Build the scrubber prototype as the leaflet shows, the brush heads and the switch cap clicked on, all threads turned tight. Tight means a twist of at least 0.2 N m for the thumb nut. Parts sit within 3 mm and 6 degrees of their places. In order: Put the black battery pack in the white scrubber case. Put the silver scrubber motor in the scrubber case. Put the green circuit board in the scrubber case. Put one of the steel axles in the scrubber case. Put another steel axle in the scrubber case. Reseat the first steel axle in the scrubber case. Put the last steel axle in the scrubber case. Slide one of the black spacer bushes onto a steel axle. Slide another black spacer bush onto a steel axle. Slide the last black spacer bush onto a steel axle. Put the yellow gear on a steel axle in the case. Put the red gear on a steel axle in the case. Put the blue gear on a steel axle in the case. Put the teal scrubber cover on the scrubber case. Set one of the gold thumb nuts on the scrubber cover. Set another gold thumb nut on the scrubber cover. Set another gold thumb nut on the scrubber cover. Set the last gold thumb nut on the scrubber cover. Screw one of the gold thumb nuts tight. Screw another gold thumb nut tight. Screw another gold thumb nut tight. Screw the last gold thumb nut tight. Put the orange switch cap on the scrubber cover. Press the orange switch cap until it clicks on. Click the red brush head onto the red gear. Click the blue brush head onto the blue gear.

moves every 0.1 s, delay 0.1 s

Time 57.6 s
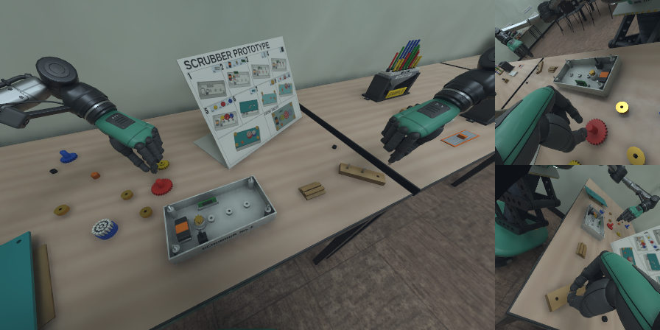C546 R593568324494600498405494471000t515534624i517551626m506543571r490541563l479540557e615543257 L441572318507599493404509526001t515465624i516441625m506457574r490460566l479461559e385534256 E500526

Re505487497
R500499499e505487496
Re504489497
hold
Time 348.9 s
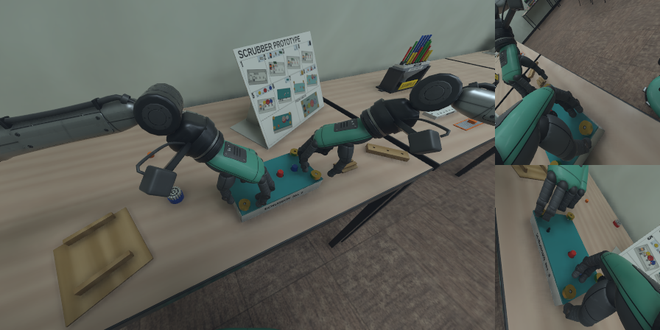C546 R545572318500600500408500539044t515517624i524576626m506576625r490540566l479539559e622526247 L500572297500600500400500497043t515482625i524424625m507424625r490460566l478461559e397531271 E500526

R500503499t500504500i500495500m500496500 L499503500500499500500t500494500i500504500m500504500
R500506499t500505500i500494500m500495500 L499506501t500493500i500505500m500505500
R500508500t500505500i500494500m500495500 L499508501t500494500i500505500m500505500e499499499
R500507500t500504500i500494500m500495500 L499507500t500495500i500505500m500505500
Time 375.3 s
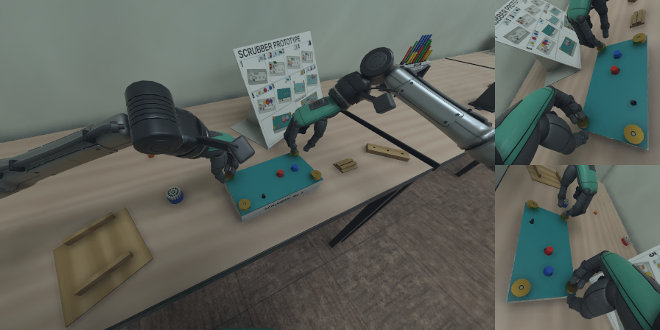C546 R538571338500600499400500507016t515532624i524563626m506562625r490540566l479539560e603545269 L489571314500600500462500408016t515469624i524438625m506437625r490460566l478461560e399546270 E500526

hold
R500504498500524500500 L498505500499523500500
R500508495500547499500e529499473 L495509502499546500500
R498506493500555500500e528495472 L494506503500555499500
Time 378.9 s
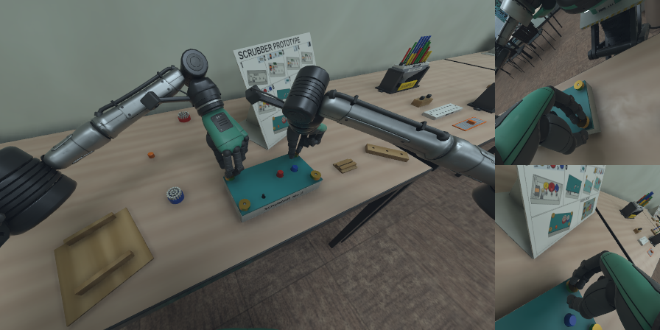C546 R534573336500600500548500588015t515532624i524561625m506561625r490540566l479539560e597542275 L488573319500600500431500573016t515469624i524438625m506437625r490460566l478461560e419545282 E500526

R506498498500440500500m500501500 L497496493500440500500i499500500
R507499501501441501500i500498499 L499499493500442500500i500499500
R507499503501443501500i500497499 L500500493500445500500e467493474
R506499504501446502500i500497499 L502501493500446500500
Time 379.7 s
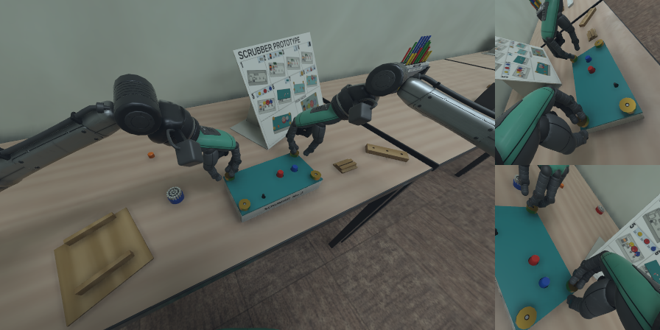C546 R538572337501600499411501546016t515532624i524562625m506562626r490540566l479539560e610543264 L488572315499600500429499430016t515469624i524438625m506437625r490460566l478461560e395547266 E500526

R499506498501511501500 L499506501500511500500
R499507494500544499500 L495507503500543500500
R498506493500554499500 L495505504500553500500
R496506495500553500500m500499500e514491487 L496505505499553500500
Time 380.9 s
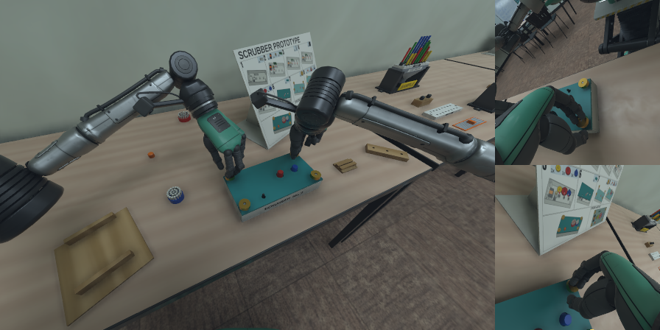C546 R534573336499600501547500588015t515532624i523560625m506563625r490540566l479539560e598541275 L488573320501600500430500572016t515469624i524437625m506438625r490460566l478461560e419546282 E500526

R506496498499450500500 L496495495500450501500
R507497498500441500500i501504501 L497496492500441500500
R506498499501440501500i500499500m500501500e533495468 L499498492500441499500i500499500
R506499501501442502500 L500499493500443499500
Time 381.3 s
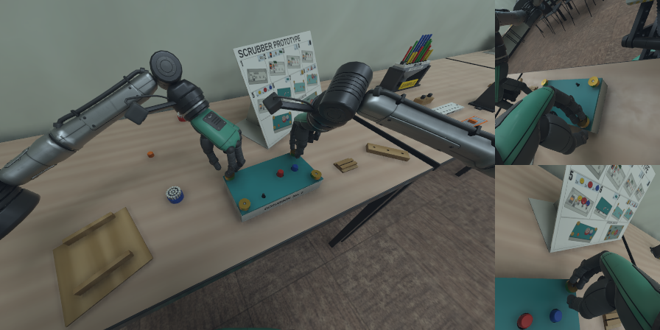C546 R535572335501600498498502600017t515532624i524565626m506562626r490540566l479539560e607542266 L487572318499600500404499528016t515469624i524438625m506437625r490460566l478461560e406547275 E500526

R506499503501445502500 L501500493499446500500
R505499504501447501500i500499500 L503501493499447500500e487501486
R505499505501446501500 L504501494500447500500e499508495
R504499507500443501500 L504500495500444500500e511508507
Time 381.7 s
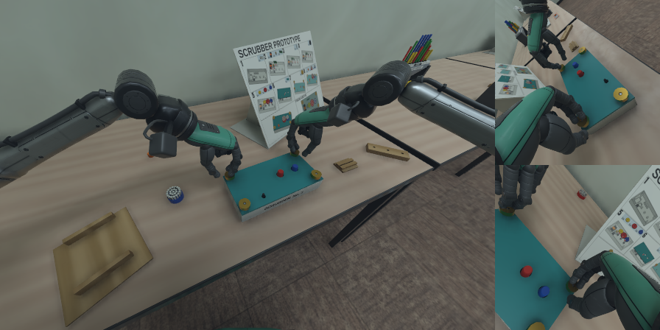C546 R538572336501600499427501568017t515532624i524563626m506563626r490540566l479539560e613541261 L487572315499600500413499451016t515469624i524437625m506437625r490460566l478461560e395547266 E500526

R502501506500448502500 L505500497500448500500e518505516
R500500504500469502500 L503499500501468500500
R500499501501489500500
L500500499500498501500
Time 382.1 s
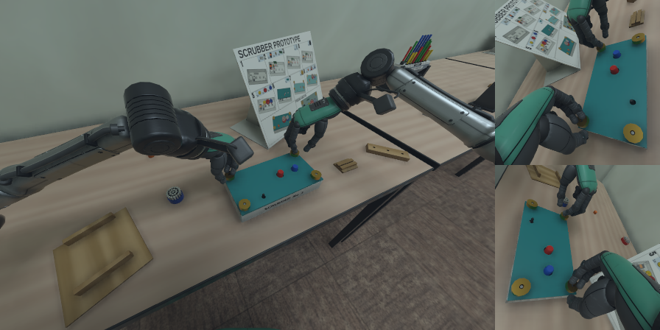C546 R539572338499600499400499508016t515532624i524563626m506563626r490540566l479539560e604543269 L489571314501600500461501408016t515469624i524437625m506437625r490460566l478461560e400549269 E500526

R500500499500500500500 L500500499
R500501500
hold
R500501499500507499500 L499501500500507500500
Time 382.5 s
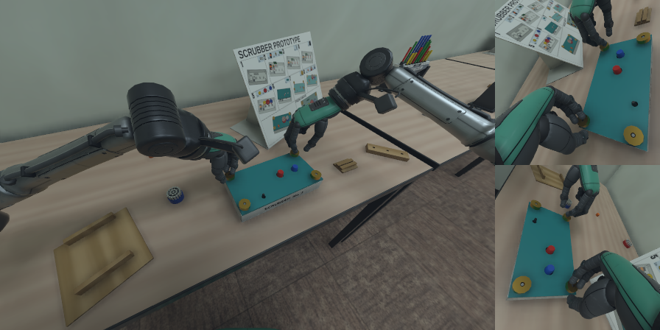C546 R539572338499600500400499506016t515532624i524563626m506563626r490540566l479539560e604543270 L489571314500600500463500407016t515469624i524437625m506437625r490460566l478461560e401549270 E500526

R499505497500528499500 L498505502499528500500
R498508495500547499500 L496508504499547500500
R498506494500554500500 L495505505500553499500
R497506494500553500500m500499500 L495504505500553499500
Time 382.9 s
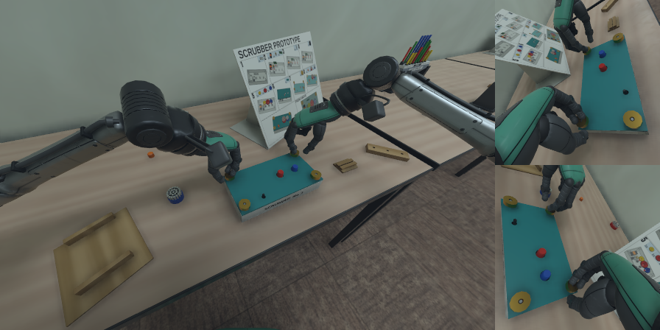C546 R538573338500600500409500541016t515532624i524561625m506563625r490540566l479539560e610543264 L488573315499600500433499426016t515469624i524437625m506438625r490460566l478461560e397550267 E500526

R496506495500554500500e504503495 L497504507499554499500i500501500
R495506496499556499500i500502500e492507508 L498504508499557500500
R494506498499559500500 L499503508500559500500
R493505499499560500500e470502530 L501503507500560500500i500502500
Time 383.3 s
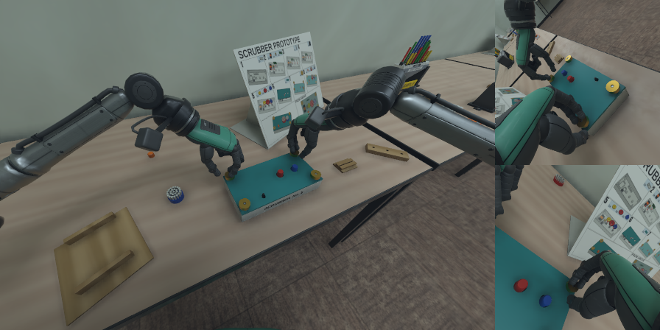C546 R536573336500600501464499593016t515532624i524561625m506563625r490540566l479539560e612543262 L487573317500600500400500495017t515469624i524437625m506438625r490460566l478461560e401551270 E500526

R493505501499561499500m500499500e460500536 L502503507500560500500
R493505502499559499500i500503501e452504536 L503503506500559500500e549481529
R497501501499526499500e476506516 L501500503500527501500i500503500e519482513
R502497499499479500500 L497496499500480502500
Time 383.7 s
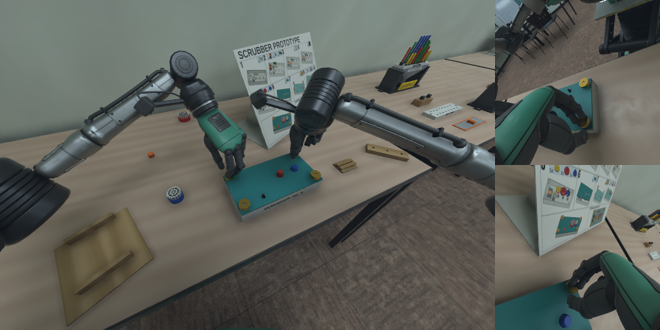C546 R534573336499600501547499588015t515532624i523561624m506562625r490540566l479539560e597544275 L488573320501600500431501572017t515469624i524437626m506437625r490460566l478461560e419547282 E500526

R506496498499450500500m500500501 L495495495500449501500
R507497497499441500500i501503501 L496496493500440500500i500500499
R507498499500440500500i500499500m500501500e532494469 L498498492500441500500i500499500
R507499501500442501500e522495477 L500499493500443500500
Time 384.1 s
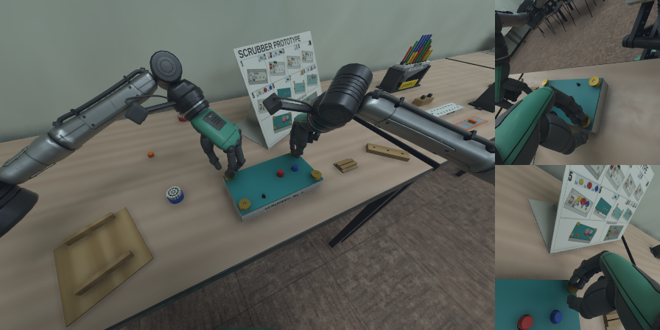C546 R535572335500600499498501600017t515532624i524564626m506562626r490540566l479539560e607544266 L487572318499600500404499528015t515469624i524439625m506437625r490460566l478461560e406547275 E500526

R506499503500444501500e511498488 L502500493500445500500i500499500
R505500504500445501500 L503501493500446500500e486502486
R505499506500444501500 L504500494500445500500e501514496
R504499507500442502500 L505500495500442500500e514514508
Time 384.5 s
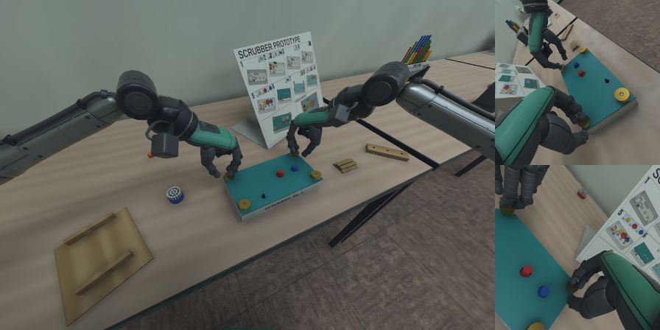C546 R538572336501600499426502567017t515532624i524563626m506563625r490540566l479539560e612543261 L487572316499600500413499451016t515469624i524438625m506437625r490460566l478461560e395546266 E500526

R502501505500458502500 L504501498500457500500e514508511
R499506500501500501500 L500505501500500500500e499502499
R498507496501538499500 L496508502500538500500
R498505493500552499500 L495504503500552500500
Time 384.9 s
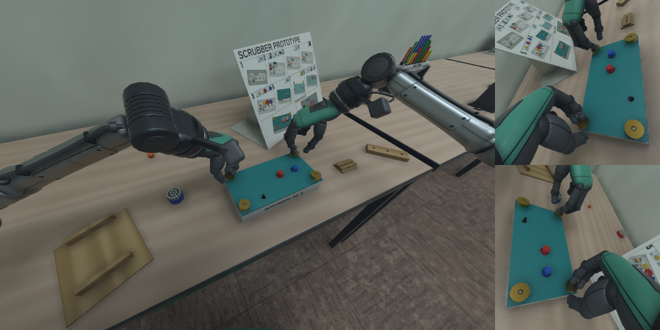C546 R538573338500600499403500525016t515532624i524562625m506563625r490540566l479539560e606544266 L489573314500600500446500416016t515469624i524438625m506437625r490460566l478461560e398550267 E500526

R497505494500552500500 L496504505500552500500
R495505496500552500500m500499500e506494495 L497504507499553500500
R495505497500554500500i501503501e495496507 L498503507499554500500
R494505498500557500500e484500518 L499503507499557500500
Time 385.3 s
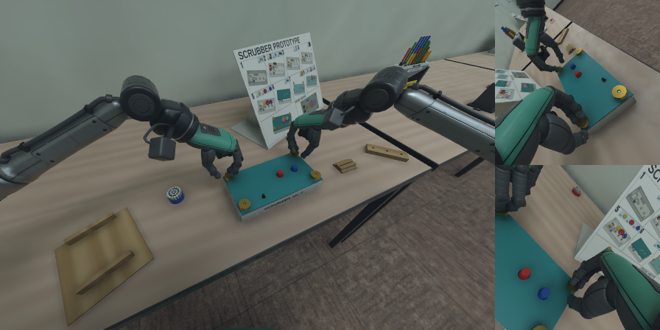C546 R537573336500600500445500584015t515532624i523560625m506563625r490540566l479539560e613542261 L487573317499600501403500474017t515469624i524437625m506438625r490460566l478461560e398550268 E500526

R493505499499560500500i501504501m500499501e472503529 L501503508499560499500i500502500e540495530
R493505501499561500500i501505501e460504536 L502503507499561500500e547489532
R493505503500560499500e452507537 L503503507500561500500i500503500e550482530
R496502501500531499500i501505502e472508519 L501500504500531500500e522478515
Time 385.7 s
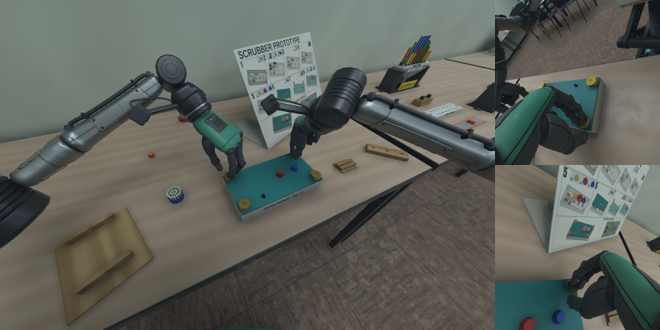C546 R535573336499600500526500597015t515532624i523560625m506562625r490540566l479539560e603542271 L488573319500600500416500554017t515469624i524436625m506438625r490460566l478461560e414548279 E500526

R501498499500484500500i501506502e511503491 L498496500500484500500e480487494
R505496498499452500500 L495495496500452501500i499503500e455502477
R506497498500441500500m500501500 L497496492500442500500i499500500
R506498499500440501500i500501500 L499498492500441499500i500499500
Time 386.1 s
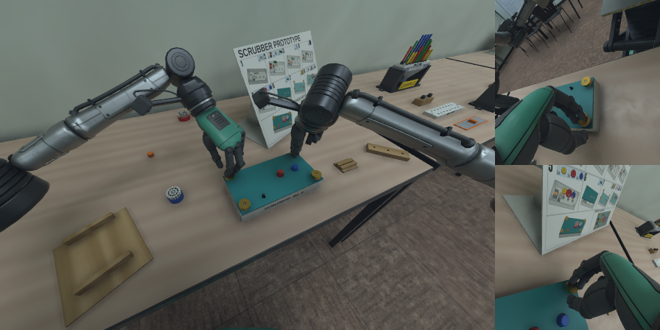C546 R535572335500600499521501598017t515532624i524565626m506562626r490540566l479539560e603543270 L487572319499600500413499550015t515469624i524439626m506437625r490460566l478461560e411543279 E500526

R507499501501442501500i499497499 L500499493500443499500i500498500
R507499503501444502500 L501499493500445500500
R506499504501445502500 L502500493499445500500
R504499506500445502500i500499500 L504501494500445500500e497505495
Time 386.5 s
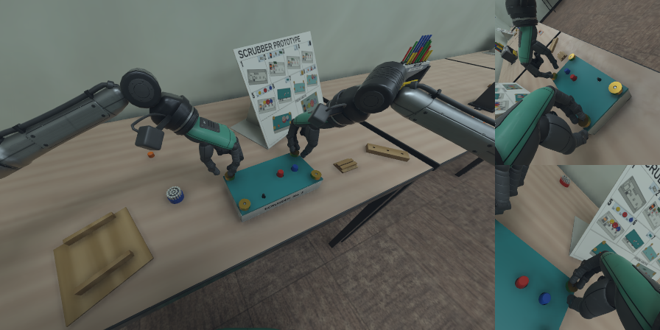C546 R537572336501600499442502581017t515532624i524563626m506562626r490540566l479539560e612543261 L487572316499600500405499470016t515469624i523438626m506437625r490460566l478461560e396543267 E500526

R503499507500444501500 L505501495500444500500e510511507
R502500506501453501500 L504501497500453499500
R500505501501493501500 L500504501500493500500
R499508496500533500500e520498480 L497507503500533500500
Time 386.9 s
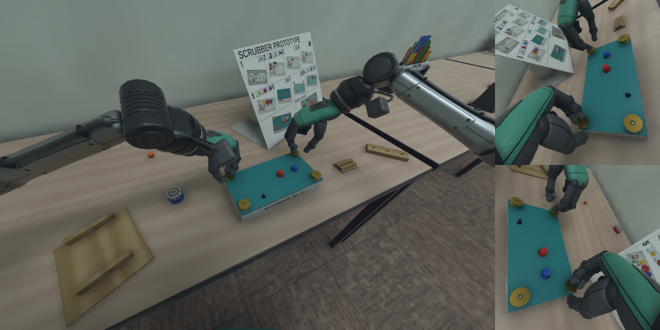C546 R539572338500600500402500519016t515532624i524563626m506562626r490540566l479539560e605545268 L489572314500600500451500413016t515469624i523437626m506437625r490460566l478461560e397545268 E500526

R498506492500551499500 L495505503500550500500
R497505493500552499500 L496504504500552500500
R495506495500552500500e508492493 L497504506499552500500
R495506496500552500500 L498504507499553499500i501502500
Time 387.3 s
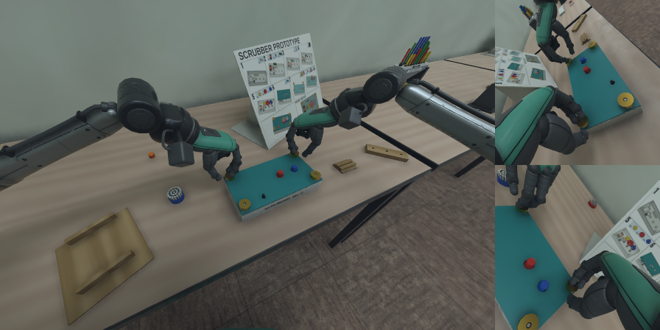C546 R538573337500600500428500570016t515532624i523561625m506563625r490540566l479539560e612543261 L487573316499600501412500453017t515469624i523437626m506437625r490460566l478461560e395546266 E500526

R494505497499554500500 L499504507499554499500
R493505498499557500500i501502501 L501503507500557500500
R493505500499560499500i501503501e464503534 L502503507500560500500i500501499e546492532
R493505502499561499500e455503537 L503503507500562500500e551485532
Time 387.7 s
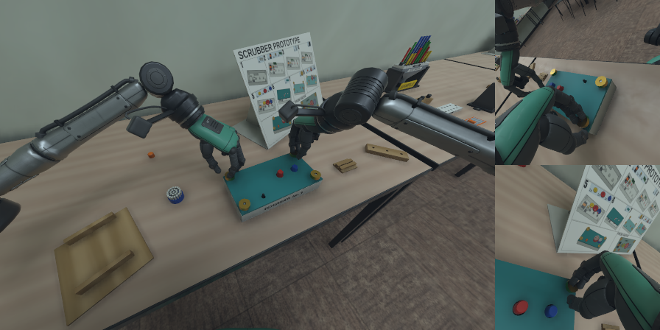C546 R536573336499600500498500600015t515532624i523560625m506563625r490540566l479539560e608542266 L487573319500600501404500528016t515469624i524438626m506437625r490460566l478461560e406548275 E500526

R494503502500543499500e463507526 L502501505499544500500
R499499500500498500500i501505501 L499497500499499501500i500502500
R503497498499459500500m501499500 L497494496500459501500
R506497497500442500500i501505501 L496495493500442500500
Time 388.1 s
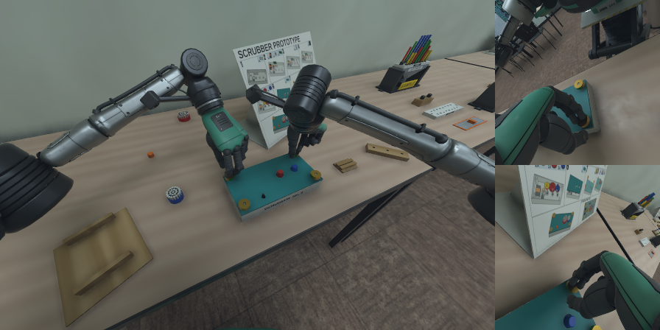C546 R534573336500600500545500589015t515532624i524560625m506562625r490540566l479539560e597543274 L488573320500600500429500571016t515469624i524438625m506438625r490460566l478461560e418544282 E500526

R506497498501440501500i500503501 L498497493500441499500i500499500
R507499501501442501500i499499500m500501500e527495473 L499499493500443500500
R507499503501444501500i499497499m499501500 L501500493500444500500
R506498504501444502500 L502500493500445499500
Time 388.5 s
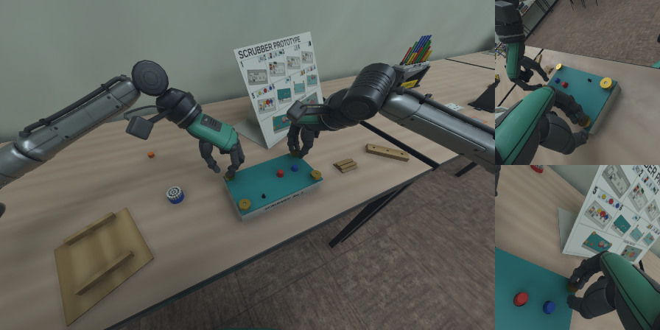C546 R536572335501600499465501594017t515532624i524565626m507562625r490540566l479539560e611542262 L487572317499600500400499495016t515469624i524438625m506437625r490460566l478461560e399546270 E500526

R505499505500444502500 L503500493500446499500e493505491
R504499506500444501500 L504500495500445500500e507509504
R502500507500445501500 L506501497500444500500
R500499505501461502500 L504499499500460500500
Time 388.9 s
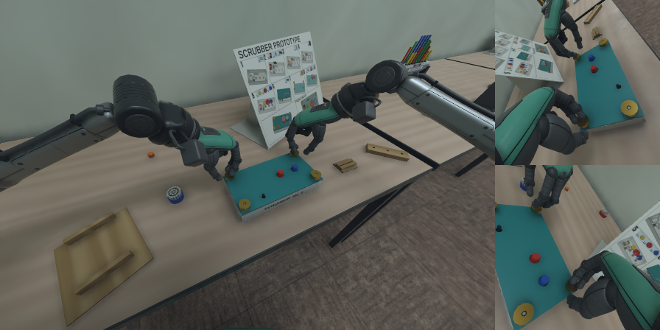C546 R539572337501600499408501540016t515532624i523562625m506563625r490540566l479539560e609543264 L488572315500600500433500426016t515469624i524438625m506437625r490460566l478461560e395546266 E500526

R500500502501483501500 L502499499
L500499499500496501500
hold
R500500499500500500500
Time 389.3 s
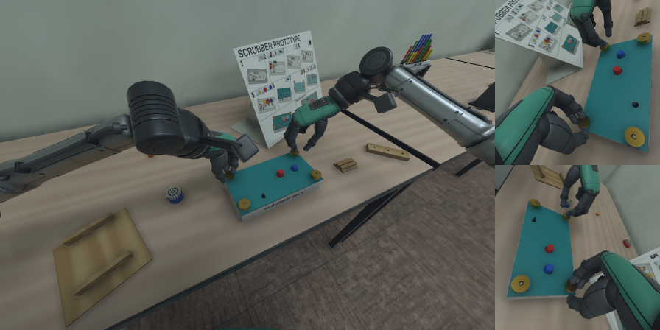C546 R539572338500600500400500506016t515532624i523562625m506563625r490540566l479539560e603544270 L489571314500600500463500407016t515469624i524437625m506437625r490460566l478461560e400547270 E500526

hold
R500500500
R500501499500509500500 L499502500500509500500
R499505496500530499500 L498506501499530500500
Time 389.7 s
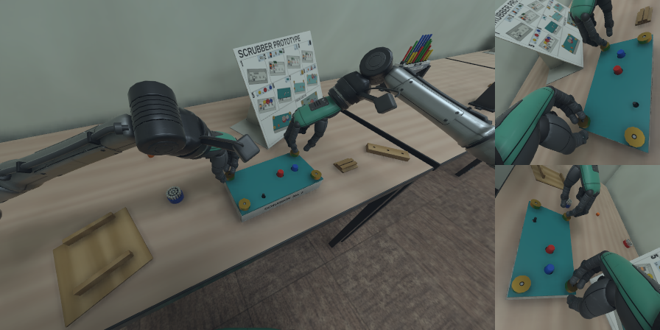C546 R539572338500600500400500506016t515532624i523562625m506563625r490540566l479539560e603544270 L489571314500600500463500407016t515469624i524437625m506437625r490460566l478461560e400547270 E500526

R498507494500548499500 L496508503499548500500
R497505493500554500500e524494475 L495504504500554499500
R496505494500553500500e515494484 L496504505500554499500
R495505495500554500500i501502501e502504496 L497504507499554499500
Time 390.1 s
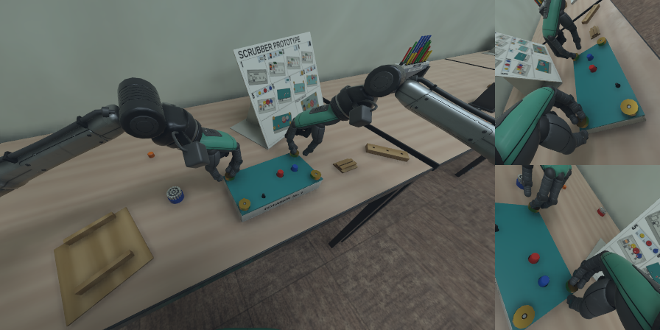C546 R538573337500600500420500560016t515532624i523561625m506563625r490540566l479539560e612544262 L488573316499600500419499442017t515469624i524437625m506438625r490460566l478461560e395547266 E500526

R494505496499556500500m501498500e491510509 L498504507499556499500i500502500
R493505498499559500500m501498501e479509521 L500503507500559500500
R492505499499560499500e469502531 L501503507500561500500i499502500
R492505500499561499500i500504502e459500536 L502503507500561500500i499502500
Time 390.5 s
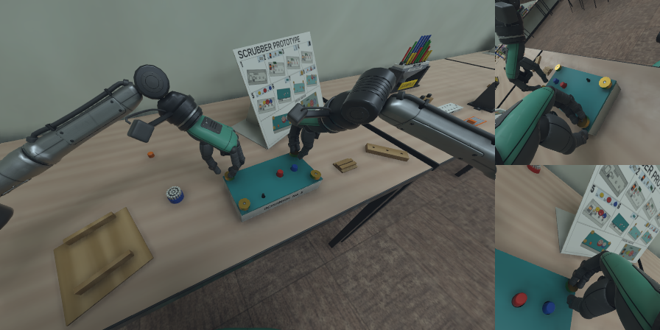C546 R536573336499600501487499599015t515532624i524560625m506563625r490540566l479539560e609545264 L487573318500600501402500518017t515469624i524437625m506438625r490460566l478461560e404549273 E500526

R493504501499557500500e453505535 L503503506500558500500i499503500e550486528
R496501501499521500500e479506514 L501500503500522501500e517485512
R501497499498475499500i501505501 L497496499499475502500
R505497498499447499500 L495495495500447502500i500503499
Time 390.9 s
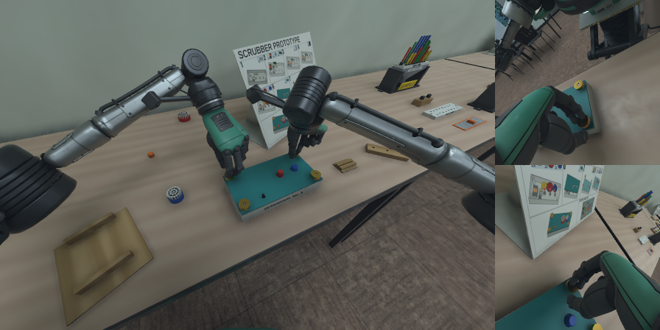C546 R534573336499600501551499586015t515532624i523561626m507561625r490540566l479539560e595546275 L489573320501600500434500575017t515469624i523437626m506437625r490460566l478461560e420544283 E500526

R506497498500440500500m500501500 L496496492500440501500i501500500
R507498499500441501500i500499499 L499498491500441500500i501499500
R507499501500443501500i499497499e521495478 L500500492500443499500i500498500
R506500503500444501500 L501501493500445500500
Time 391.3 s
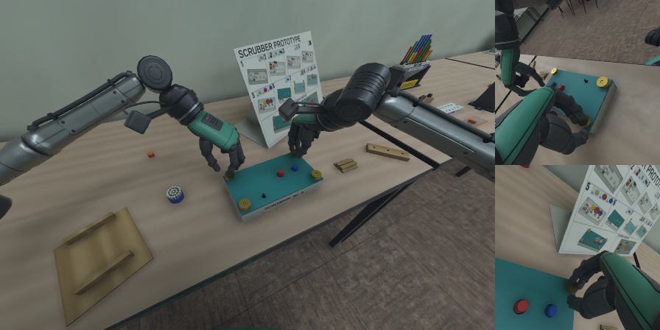C546 R536572335500600499475501597017t515532624i524565626m507562626r490540566l479539560e610545263 L487571318499600500400499506016t515469624i524439625m506437625r490460566l478461560e401545272 E500526

R506499505500444501500 L502501493500446500500
R505500506500443501500 L505500494500445500500e501510498
R503500507500442501500 L506500495500442500500e516516510
R501501505500462502500 L504501498500461500500
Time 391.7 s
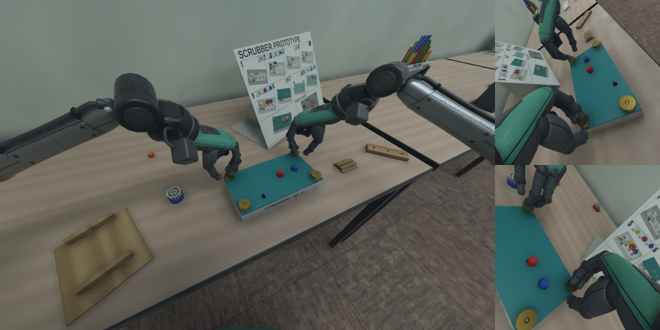C546 R538572337501600499413501549016t515532624i523562625m507562626r490540566l479539560e610545263 L488572315499600500426499433016t515469624i523438625m506437625r490460566l478461560e395545266 E500526

R499505499501505501500 L499505501500505500500
R499507494501540499500 L496508503500540500500
R497505493500552499500 L495504504500551499500
R496505494499552500500m499500500e515493486 L496504505500552500500
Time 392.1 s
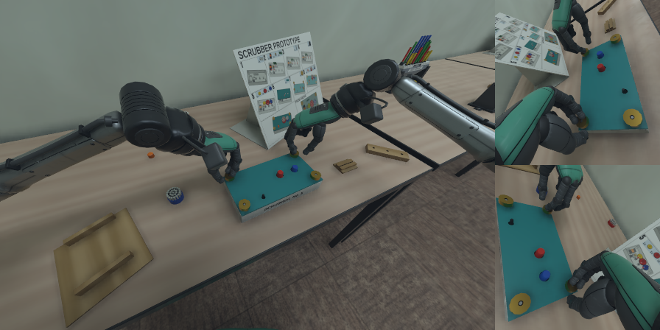C546 R538573337500600500410500544016t515532624i523562625m507563625r490540566l479539560e609546264 L488573315500600500430500428016t515469624i523437625m506438625r490460566l478461560e396548266 E500526

R495505496500553500500i501501500e506492496 L497504506500553500500
R495505496500554499500e495497507 L498504507499555500500i500502500
R494505498499557500500i501503501m500499500e483502519 L499503508499557500500
R493505499499560500500e471504529 L501504508499559500500i500502500e541496531
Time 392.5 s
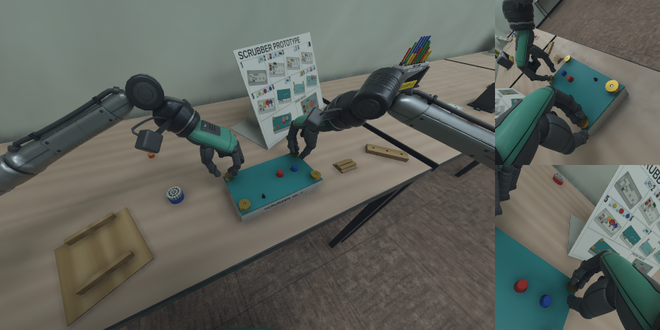C546 R536573336500600500464500593016t515532624i524561625m506563625r490540566l479539560e612543262 L487573317500600500400500495017t515469624i524436625m506437625r490460566l478461560e400549270 E500526

R493505501500561500500e460505535 L503503508500561500500i500503500e548489532
R493504502500560499500e452508535 L503503507500560500500e553488529
R497501501500526499500i501504501e475507516 L501500503500527500500e526498513
R502497499499480500500 L498497499500480500500
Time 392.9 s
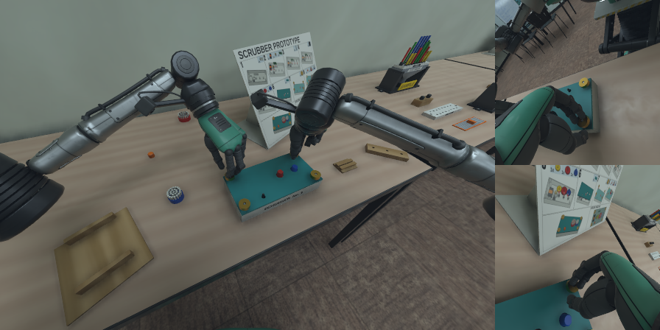C546 R534573336499600501547500588015t515532624i524560625m506563625r490540566l479539560e597545275 L488573320500600500430500572017t515469624i524436626m506437625r490460566l478461560e419545283 E500526

R505496498499450500500i501505501 L496495495500450501500
R506496498500440500500i500504501 L497495493500441500500i500501499
R507498499501440501500i499499500e534494468 L499498492500441500500i500499500e455500469
R507499501501443502500 L500500493500443499500
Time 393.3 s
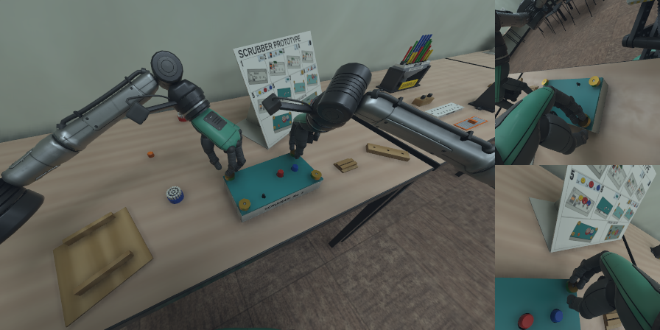C546 R535572335501600498497502600017t515532624i524565626m506562625r490540566l479539560e606545267 L487572318499600500404499528015t515469624i524439625m506437625r490460566l478461560e407548275 E500526

R506499503501445502500i500497499 L501500493500445499500
R505499505501445502500 L502500493500446500500e485500486
R505499506500445501500 L504500494499446500500e499506497
R504500507500444501500 L505500495500444500500
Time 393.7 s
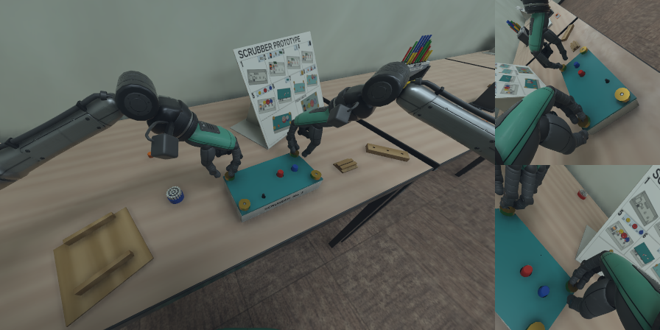C546 R538572336501600499426501567016t515532624i524562625m506562625r490540566l479539560e612544261 L487572316499600500413499450016t515469624i524438626m506437625r490460566l478461560e395547266 E500526

R501501505501456502500 L504501497500456500500
R499505500501497501500 L500504501500497500500
R499507495500536499500 L497508503500535500500
R498505493500551499500 L495505504500551500500
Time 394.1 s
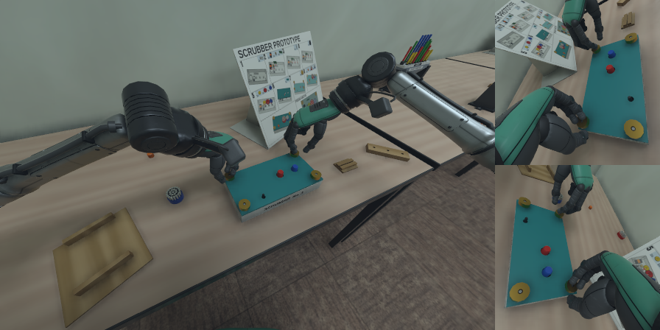C546 R538573338500600500403500524016t515532624i524562625m506562625r490540566l479539560e606546266 L489572314500600500447500415016t515469624i524438626m506437625r490460566l478461560e398549267 E500526

R497505494500552500500i500501501e517492483 L496504504499552500500
R495505496500552500500e508490494 L497504506499553500500
R495505496500554499500 L498504507499554499500
R494505497500557499500i500504501 L499504507499557499500
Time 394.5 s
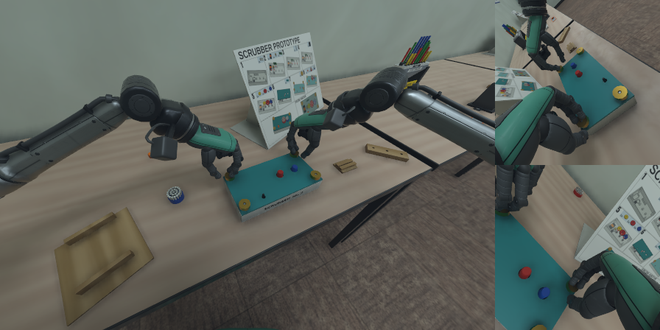C546 R537573336500600500444500583015t515532624i524560625m506562625r490540566l479539560e613543261 L487573317499600500404500472017t515469624i524437626m506437625r490460566l478461560e398550268 E500526

R494505499500559500500m500500501 L501504507500559500500i500501499e539496530
R493505502499560500500 L502504507500561500500e546488532
R494504503499561500500i500505502 L503503507500562500500
R496502502500535499500i501506502 L502500505500536500500
